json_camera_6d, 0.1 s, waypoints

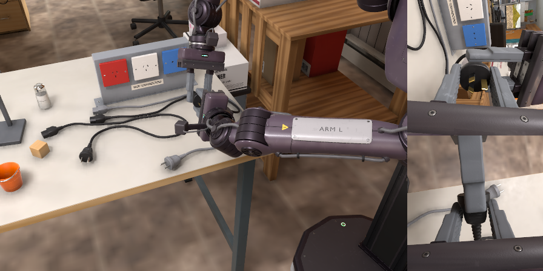R -15 -96 975, -9 98 18, -94 -2 -35, 32. L -10 -88 959, -31 -45 84, 14 -89 -42, 35. Camera 744, -1 -76 -65
{"right": {"position": [-0.015, -0.096, 0.975], "rotation": [0.341, 0.197, -0.919, -0.936, -0.019, -0.351], "gripper": 0.032}, "left": {"position": [-0.010, -0.088, 0.959], "rotation": [-0.940, 0.011, -0.340, 0.143, -0.894, -0.424], "gripper": 0.035}}

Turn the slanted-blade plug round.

{"right": {"position": [-0.014, -0.096, 0.975], "rotation": [0.334, 0.197, -0.922, -0.939, -0.017, -0.344], "gripper": 0.072}, "left": {"position": [-0.010, -0.088, 0.958], "rotation": [-0.941, 0.009, -0.339, 0.144, -0.894, -0.425], "gripper": 0.026}}
